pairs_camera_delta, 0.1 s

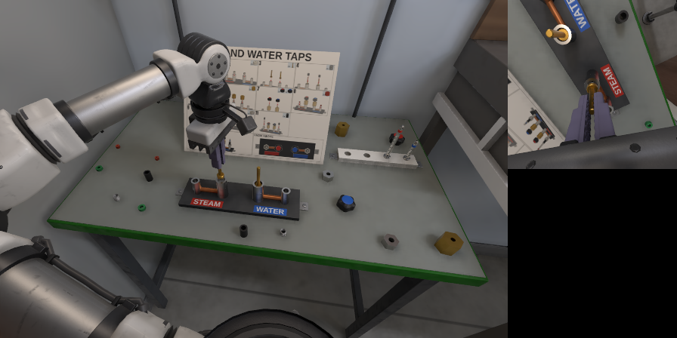R -79 -18 553, 0 69 72, -40 66 -63, 7. Base. Head 8 46. Camera 517, 0 -70 -72

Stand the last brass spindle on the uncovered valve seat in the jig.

position x=+0 y=+1 z=+2 rotation rx=+0.0 ry=-0.1 rz=+0.0 grip=-7 | base forward=+0 left=+0 turn_left=+0.0
